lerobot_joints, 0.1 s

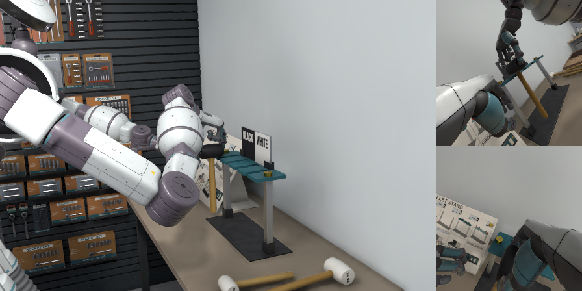R joints 68 16 -53 113 21 -93 66, 688 122 313, 10 25 -96, 99 1 11, 54, tips 21 6 153, 21 106 154, 9 56 78. L joints 60 75 -69 115 143 1 -75, 647 258 203, 43 -37 -82, -63 53 -57, 20, tips 22 -38 153, 30 -78 155, 6 -78 155. Torso joints 512. Base. Camera 114 -1455 693, 35 91 -22, 93 -37 -4
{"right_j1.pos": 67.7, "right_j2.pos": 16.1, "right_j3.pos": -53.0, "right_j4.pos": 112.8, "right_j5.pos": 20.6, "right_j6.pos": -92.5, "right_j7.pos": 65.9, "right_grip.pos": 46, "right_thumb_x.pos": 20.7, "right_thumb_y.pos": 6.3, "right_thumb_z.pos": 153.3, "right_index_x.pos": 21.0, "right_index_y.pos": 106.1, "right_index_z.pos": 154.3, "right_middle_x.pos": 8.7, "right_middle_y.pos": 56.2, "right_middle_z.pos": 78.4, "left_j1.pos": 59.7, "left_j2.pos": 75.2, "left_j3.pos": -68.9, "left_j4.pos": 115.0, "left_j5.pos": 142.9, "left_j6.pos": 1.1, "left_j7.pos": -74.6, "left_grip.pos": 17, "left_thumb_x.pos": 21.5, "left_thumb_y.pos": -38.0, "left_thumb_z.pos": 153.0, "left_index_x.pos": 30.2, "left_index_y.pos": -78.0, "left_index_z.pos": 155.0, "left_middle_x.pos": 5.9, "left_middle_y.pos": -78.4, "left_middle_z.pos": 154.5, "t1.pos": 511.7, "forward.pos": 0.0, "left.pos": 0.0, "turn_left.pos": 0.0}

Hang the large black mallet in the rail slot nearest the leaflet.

{"right_j1.pos": 67.8, "right_j2.pos": 16.1, "right_j3.pos": -52.9, "right_j4.pos": 112.9, "right_j5.pos": 20.7, "right_j6.pos": -93.0, "right_j7.pos": 65.9, "right_grip.pos": 33, "right_thumb_x.pos": 23.5, "right_thumb_y.pos": 40.6, "right_thumb_z.pos": 150.2, "right_index_x.pos": 24.6, "right_index_y.pos": 73.6, "right_index_z.pos": 150.4, "right_middle_x.pos": 8.7, "right_middle_y.pos": 56.2, "right_middle_z.pos": 78.3, "left_j1.pos": 59.4, "left_j2.pos": 75.2, "left_j3.pos": -68.8, "left_j4.pos": 115.1, "left_j5.pos": 142.8, "left_j6.pos": 1.2, "left_j7.pos": -74.6, "left_grip.pos": 16, "left_thumb_x.pos": 21.5, "left_thumb_y.pos": -37.9, "left_thumb_z.pos": 153.0, "left_index_x.pos": 30.2, "left_index_y.pos": -78.7, "left_index_z.pos": 154.6, "left_middle_x.pos": 5.9, "left_middle_y.pos": -78.4, "left_middle_z.pos": 154.6, "t1.pos": 512.1, "forward.pos": 0.0, "left.pos": -0.1, "turn_left.pos": 0.0}
